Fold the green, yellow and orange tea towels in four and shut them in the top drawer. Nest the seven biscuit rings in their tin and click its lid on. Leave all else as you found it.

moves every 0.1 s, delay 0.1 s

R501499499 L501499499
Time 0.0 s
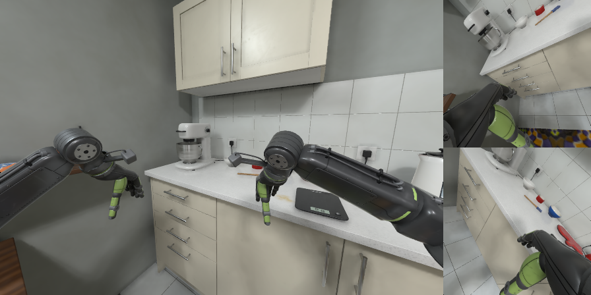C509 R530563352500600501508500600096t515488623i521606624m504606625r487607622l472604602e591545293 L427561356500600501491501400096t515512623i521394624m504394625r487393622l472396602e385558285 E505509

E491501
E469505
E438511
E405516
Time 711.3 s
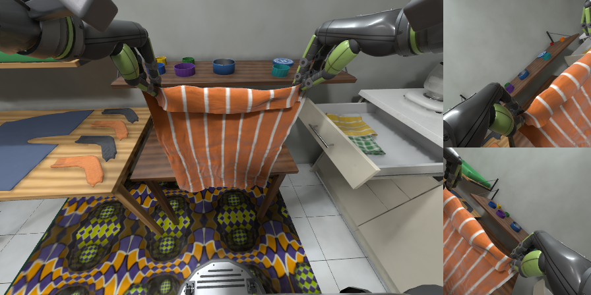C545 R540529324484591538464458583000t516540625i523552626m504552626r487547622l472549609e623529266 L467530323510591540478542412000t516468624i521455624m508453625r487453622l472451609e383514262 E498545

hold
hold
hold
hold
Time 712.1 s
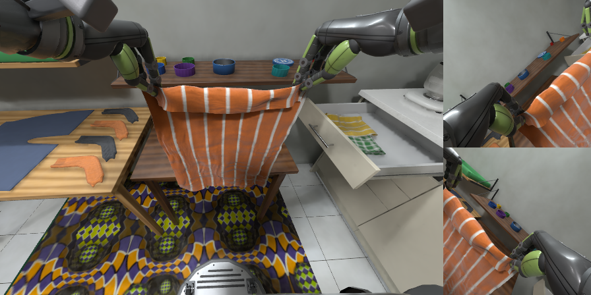C545 R540529324484591538464458584000t516540625i523552626m504552626r487547622l472549609e623529266 L467530323510591540478542412000t516468624i521455624m508453625r487453622l472451609e383514262 E498545

hold
hold
hold
hold
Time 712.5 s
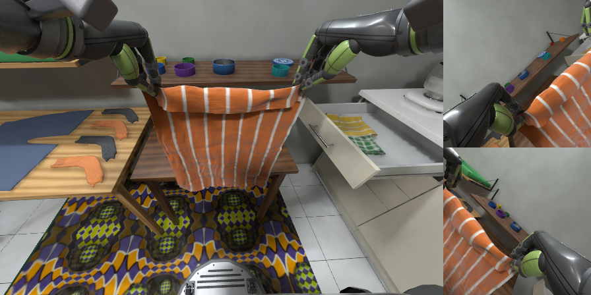C545 R540529324484591538464458584000t516540625i523552626m504552626r487547622l472549609e623529266 L467530323510591540478542412000t516468624i521455624m508453625r487453622l472451609e383514262 E498545

hold
hold
hold
hold
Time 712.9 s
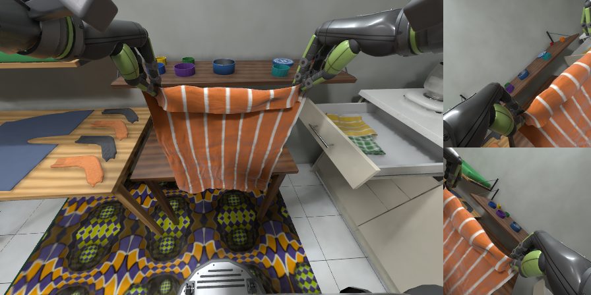C545 R540529324484591538464458584000t516540625i523552626m504552626r487547622l472549609e623529266 L467530323510591540478542412000t516468624i521455624m508453625r487453622l472451609e383514262 E498545

hold
hold
hold
R499505499 L499505499
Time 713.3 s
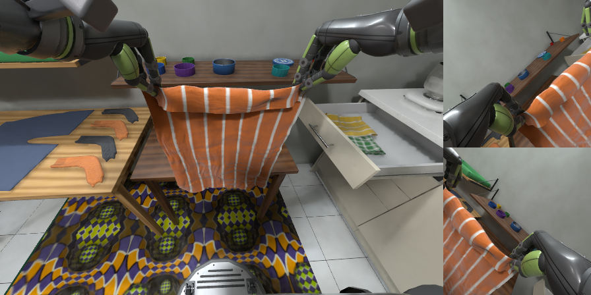C545 R540529324484591538464458584000t516540625i523552626m504552626r487547622l472549609e623529266 L467530323510591540478542412000t516468624i521455624m508453625r487453622l472451609e383514262 E498545

R499512500499500500500 L499512500499500500500
R498520501498500499500 L498520501498500500500
R497525501498500499500 L498525501498500501500
R497529501498500499500 L497529501498500501500
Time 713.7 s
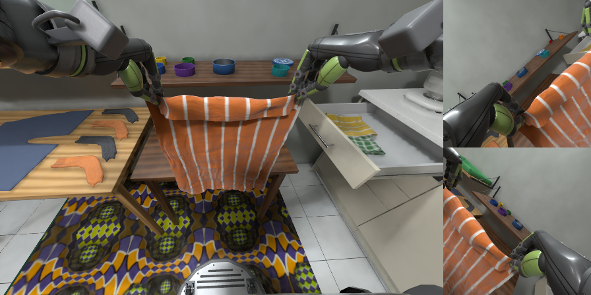C545 R540536325484592537464460584000t516540625i523552626m504552626r487547622l472549609e624531266 L466536323510592539478540411000t516468624i521455624m508453625r487453622l472451609e382516263 E498545

R497532501498500499500 L497531501498500500500
R497532501498500499500 L497532501498499500500e496510503
R497532501498500499500 L497532501498500501500e497509503
R497532501498500499500 L497532501497500501500e497511504
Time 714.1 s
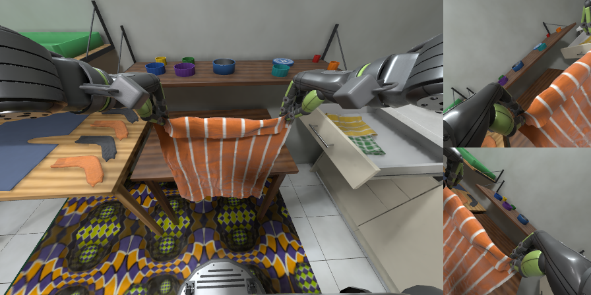C545 R539548326486593534464463585000t516540625i523552626m504552626r487547622l472549609e625536266 L465548324509593536478537410000t516468624i521455624m508453625r487453622l472451609e380521265 E498545

R497532502498500499500 L497532501e498513506
R497531504498500499500 L497532503498500500500e498513506
R497531505498500499500 L498532505498500501500
R498532506 L498532507498500501500
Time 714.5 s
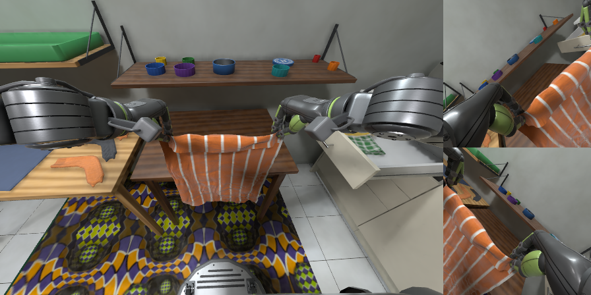C545 R537564327487594531463467587000t516540625i523552626m504552626r487547622l472549609e625540268 L464564325508594533477534409000t516468624i521455624m508453625r487453622l472451609e379526267 E498545

R499531508499500500500 L498531508498500500500
R499530510499500500500e499507505 L498529510
R498529512499500499500 L498529512
R498528514 L499528514500500501500
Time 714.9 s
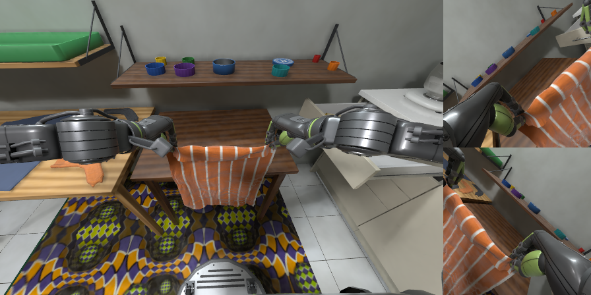C545 R537578331487595529463468587000t516540625i523552626m504552626r487547622l472549609e625544270 L463578330508595530477531408000t516468624i521455624m508453625r487453622l472451609e379533271 E498545

R499528516 L498528515e504511511
R500527517500500500500 L499527517e505510511
R500525517 L500526517
R500526518 L499526518
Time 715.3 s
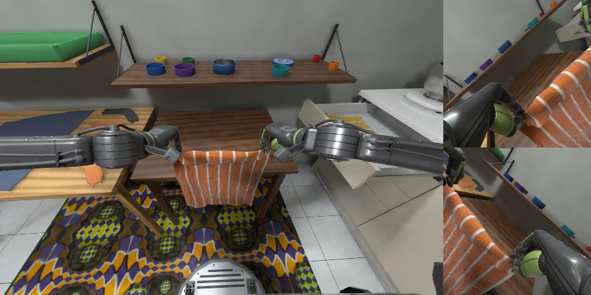C545 R536590339488595528462469587000t516540625i523552626m504552626r487547622l472549609e623548274 L463591337507595530477531408000t516468624i521455624m508453625r487453622l472451609e381538275 E498545

R500525519 L499525518
R500524520 L499524520
R500523521502500501500 L499523522502499499500
R500521523503500501500 L499521523503499499500e506512510
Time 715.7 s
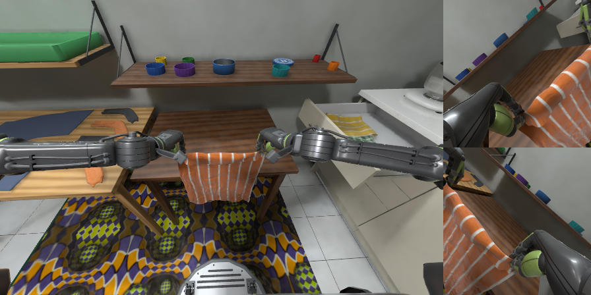C545 R536602348488595528462469587000t516540625i523552626m504552626r487547622l472549609e621553279 L463602346507595530477531408000t516468624i521455624m508453625r487453622l472451609e383544280 E498545

R500518525503500501500e492508512 L499518524503500499500e507509510
R499515526503500501500 L499516526504500499500
R499513527504500502500 L498514528505500499500
R500513528505500502500 L498512528505500499500
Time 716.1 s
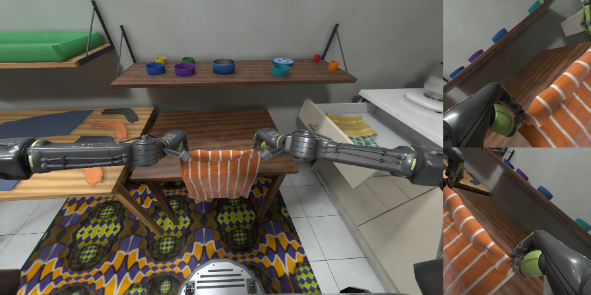C545 R536610359486594532463465586000t515542624i524553626m504552626r487547622l472549609e617557283 L462610358509593535478536409000t516468624i521455624m508453625r487453622l472451609e386549285 E498545

R500510530506500502500 L498509529506500499500
R500507530506500502500t504531484 L499508530506500498500
R500507530506500503500e494509506 L499508530506500498500e511513510
R500507530507501503500 L499507530507500499500e512513510
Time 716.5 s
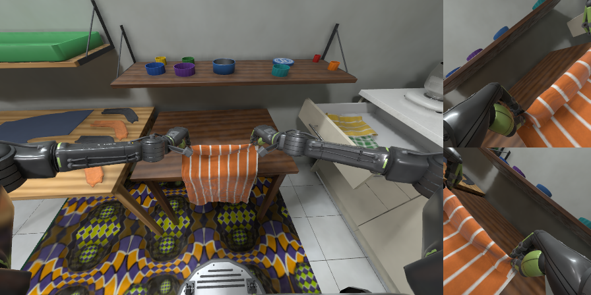C545 R536614373483590539464457583000t515542624i524553626m504552626r487547622l472549609e613562288 L462614371511590542479543412000t517468624i521455624m508453625r487453622l472451609e390556288 E498545

R500508530506501502500 L499507530507500499500e512516509
R499506528505500502500 L499507527506500499500e512516508
R499504525505500502500 L499506524505500498500e511514507
R500504519505500502500 L498505519504499499500
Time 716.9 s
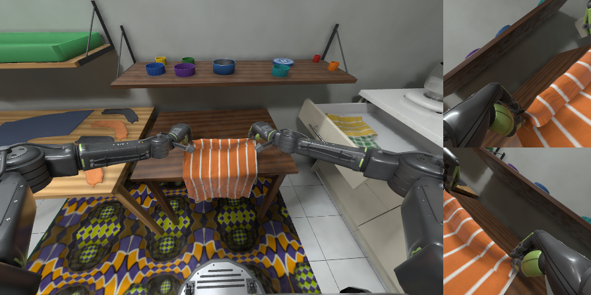C545 R535618385480587546466450580000t515543624i524553626m504552626r487547622l472549609e607568292 L462618383512587549479550416000t517468624i521455624m508453625r487453622l472451609e395562292 E498545

R500504513 L499503514503499499500
R500500507502500500500 L500499507
L500499501501500500500
hold
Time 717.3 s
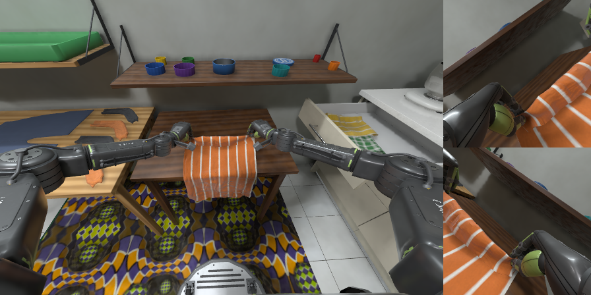C545 R535619391479584550466446577000t515543624i524553626m504552626r487547622l472549609e604572294 L462619389513584552480554418000t517468624i521455624m508453625r487453622l472451609e398566294 E498545

L499499499501500500500
hold
hold
hold
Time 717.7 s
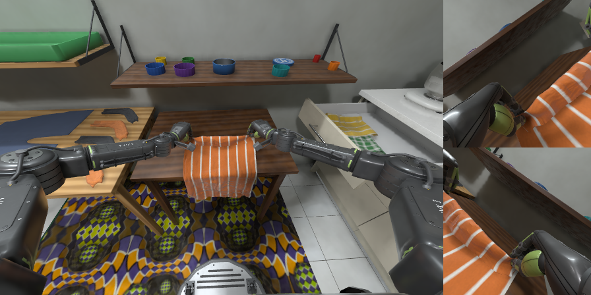C545 R535619391479584550466446577000t515543624i524553626m504552626r487547622l472549609e604572294 L462619390513584553480554418000t517468624i521455624m508453625r487453622l472451609e398566294 E498545

hold
L500498499
R501498498 L501497498
hold
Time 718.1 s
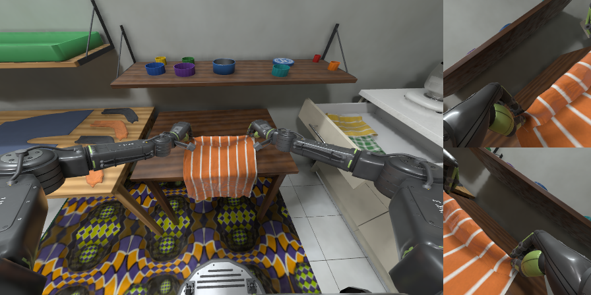C545 R535619391479584550466446577000t515543624i524553626m504552626r487547622l472549609e604572294 L462619390513584553480554418000t517468624i521455624m508453625r487453622l472451609e398566294 E498545

hold
hold
hold
B505500500
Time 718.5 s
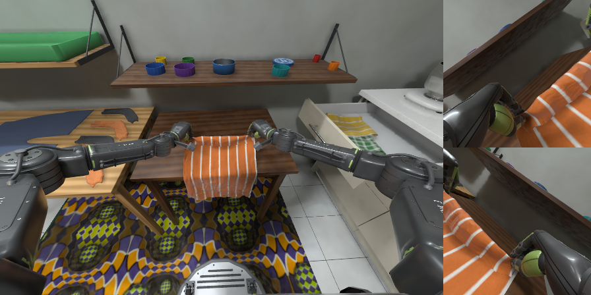C545 R535619391479584550466446577000t515543624i524553626m504552626r487547622l472549609e604572294 L462619389513584553480554418000t517468624i521455624m508453625r487453622l472451609e398566294 E498545

B516500500
B530500500
B540499500
B546499501
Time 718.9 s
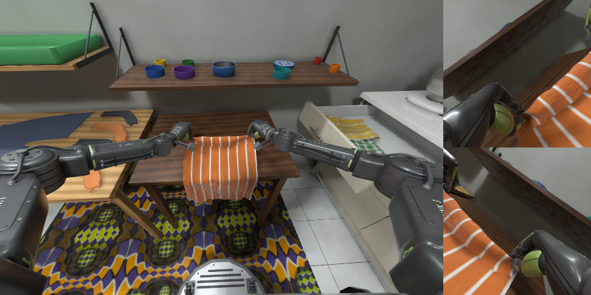C545 R535618392479584550466446577000t515543624i524553626m504552626r487547622l472549609e604572294 L462618390513584553480555419000t517468624i521455624m508453625r487453622l472451609e398566294 E498545

R500501502 L500501502 B545500501
B540500500
B530500500
B518500500
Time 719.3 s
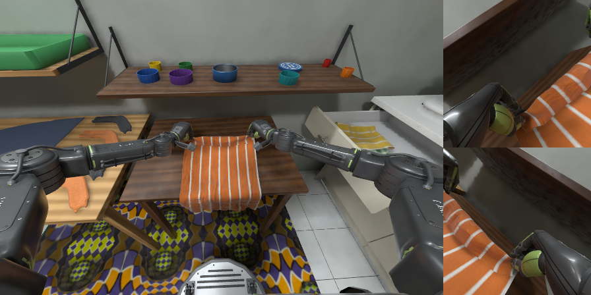C545 R535619391479584549466446577000t515543624i524553626m504552626r487547622l472549609e604572291 L462620389513584552480554418000t517468624i521455624m508453625r487453622l472451609e398566290 E498545

hold
hold
hold
hold
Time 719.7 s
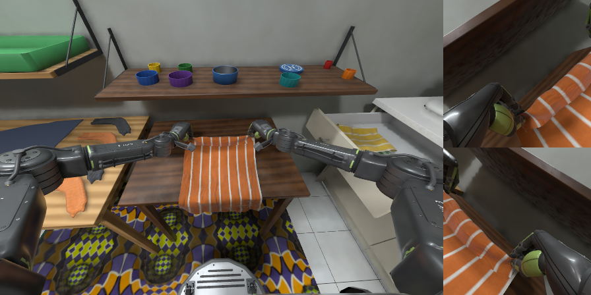C545 R536618391479584550466446577000t515543624i524553626m504552626r487547622l472549609e605572294 L462618389513584553480555419000t516468624i521455624m508453625r487453622l472451609e397566294 E498545

hold
hold
hold
hold
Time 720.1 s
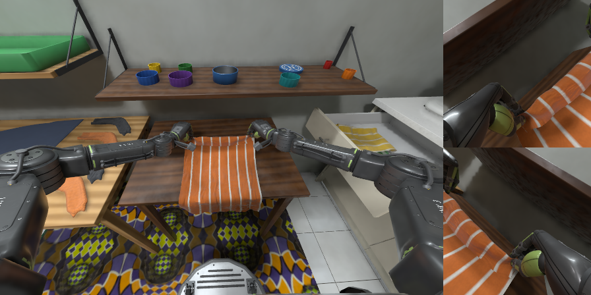C545 R535619391479584550466446577000t515543624i524553626m504552626r487547622l472549609e604572294 L462619389513584553480554418000t516468624i521455624m508453625r487453622l472451609e398566294 E498545

hold
hold
hold
hold
R500499503501500500500 L500500503501500500500
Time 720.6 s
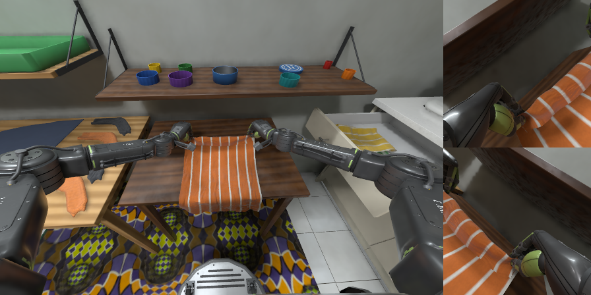C545 R535619391479584550466446577000t515543624i524553626m504552626r487547622l472549609e604572294 L462619389513584553480554418000t516468624i521455624m508453625r487453622l472451609e398566294 E498545

R500500508502500501500 L500500508502500500500
R499501514504500502500 L499501514503500499500
R499501518505500502500 L499502518505500499500
R499501521505500502500 L499502521506500498500
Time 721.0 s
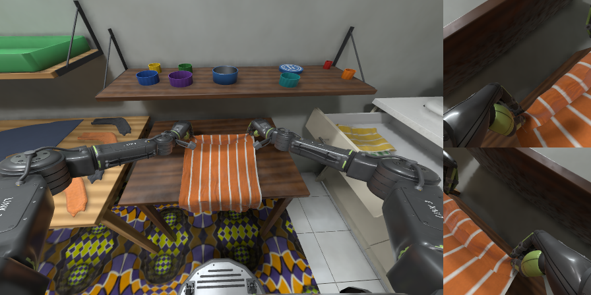C545 R535619396477582553467442575000t515543624i524553626m504552626r487547622l472549609e602575295 L462619394513582556481557420000t516468624i521455624m508453625r487453622l472451609e400568295 E498545

R500501522505500502500 L499501522506500498500
R500501522506500502500 L499501523506500499500
R500501522506501502500 L499501522506500499500e520516507
R500501520505501502500 L499502520505500499500e520516505
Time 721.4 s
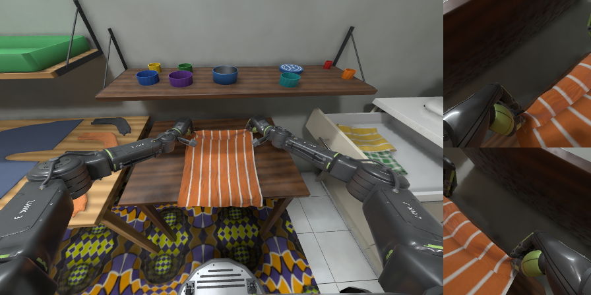C545 R535620406475577559469436570000t515543624i524553626m504552626r487547622l472549609e595582297 L461620405515577562482564425000t516468624i521455624m508453625r487453622l472451609e406576296 E498545

R500501518505500502500 L500501518505500499500
R500500514504500502500 L500501514504500499500
R499500510 L499500510503500499500
R499499505502501501500 L499499504
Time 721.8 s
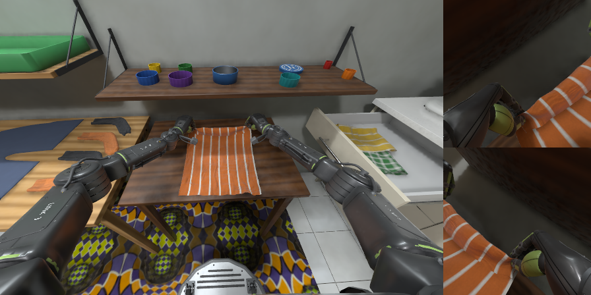C545 R535621414473573563471431567000t515543624i524553626m504552626r487547622l472549609e586589299 L461621413517573567483569429000t516468624i521455624m508453625r487453622l472451609e414583298 E498545

hold
R500499498
R500498498500500500500
hold
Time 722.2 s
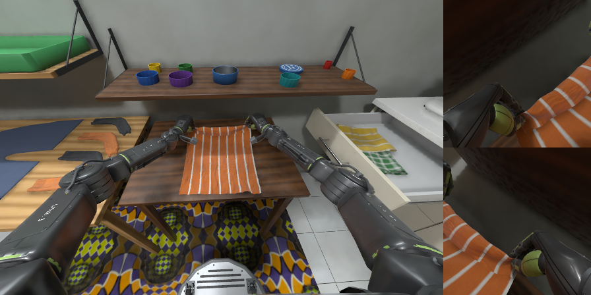C545 R535621415473572564472430566000t515543624i524553626m504552626r487547622l472549609e583591299 L461622413517572567483569430000t516468624i521455624m508453625r487453622l472451609e415585298 E498545

R500498499
hold
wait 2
R500495495499500500500 L501494495
R500492489498500499500 L501492489499500501500
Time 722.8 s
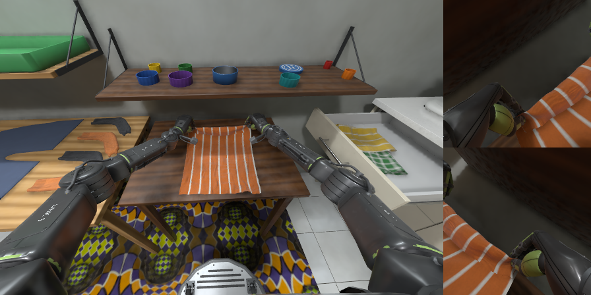C545 R535621415473572564472431566000t515543624i524553626m504552626r487547622l472549609e583591299 L461622413517572567483569430000t516468624i521455624m508453625r487453622l472451609e415585298 E498545

R500489483497500498500 L499489483497500501500
R500488479496500498500 L499488479495500501500
R500486476495499498500 L499486477495500501500
R499486475495499498500 L500486475495500501500
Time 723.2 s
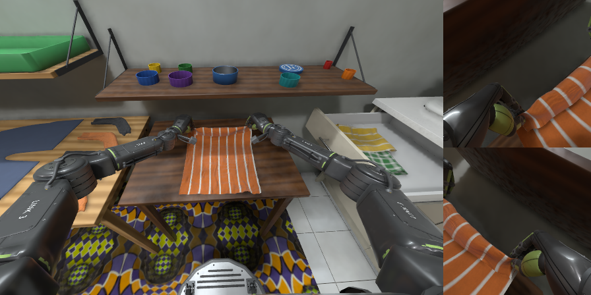C545 R535617408475576560470435570000t515543624i524553626m504552626r487547622l472549609e592584298 L461617406516576563482565427000t516468624i521455624m508453625r487453622l472451609e408577297 E498545

R500486475495500498500 L500486474494500501500e484470498
R500487474494500498500e517469497 L500487474494500502500e485471497
R500488473493500498500e515469497 L500488474494500502500
R499490473493500498500e513471496 L500490473493500502500
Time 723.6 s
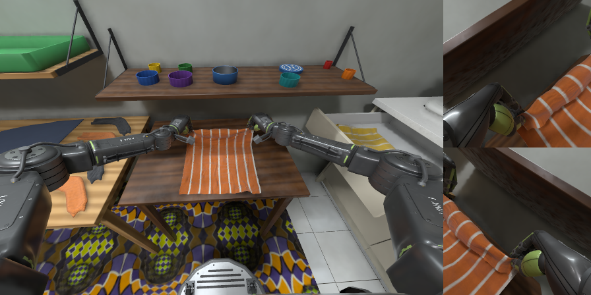C545 R535612396477581554468441575000t515543624i524553626m504552626r487547622l472549609e602572296 L461612395514581557481559422000t516468624i521455624m508453626r487453622l472451609e400565295 E498545

R499493472493500497500 L500493473492500502500
R500495472492500496500 L501496472491500502500
R500498472491499496500 L501498472491500502500
R500501472491499497500i495480491 L501501472491500502500
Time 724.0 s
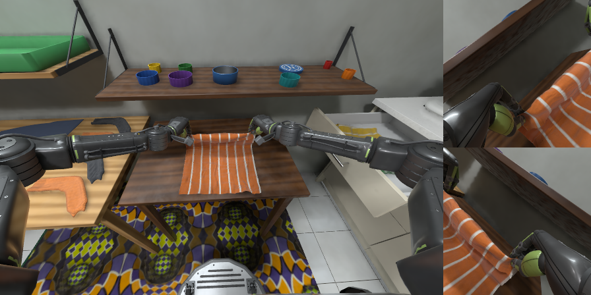C545 R535610385481588544466452580000t515543624i524553626m504552626r487547622l472549609e607561294 L461610383511587547479549415000t516467624i521455624m508453626r487453622l472451609e395557293 E498545

R500503473491500496500e504491497 L501503473491500502500e497483497
R499504473491500496500e503484498 L501504473490500502500e500488499
R500505472491500496500e501482499 L501505473490500502500e499487498
R500505474492500496500e502486498 L501506473491500502500e499487498
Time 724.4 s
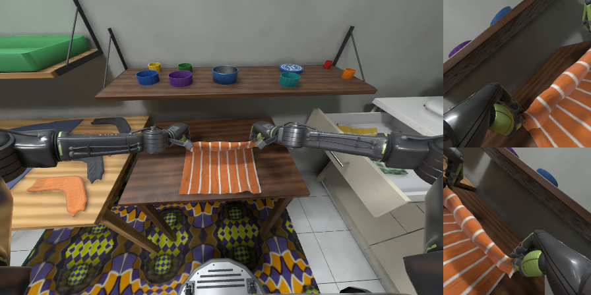C545 R535612373486594532463465586000t515543624i523553626m504552626r487547622l472549609e610554292 L462612371508593535478536409000t517467624i521455624m508453626r487453622l472451609e393551291 E498545

R500510473491500496500 L501509474491500502500
R500510475492500497500 L500510475491500502500
R500513476492500497500 L500512476492501502500
R499514477493500497500 L501514477493501502500
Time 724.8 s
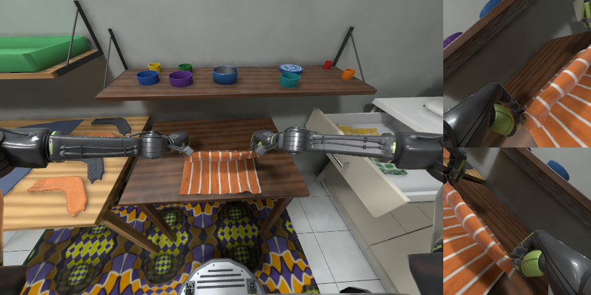C545 R536617361491597521462477589000t515543624i523553626m504552626r487547622l472549609e611551290 L462617360506597522477523405000t517467624i521455624m508453626r487453622l472451609e392547290 E498545

R499515477493500497500 L501516477493500502500
R500516478493500497500 L501516478492500502500
R500515480494500497500e499500501 L501515480493500502500e503499503
R500513481494500497500e498500502 L501513482494500502500
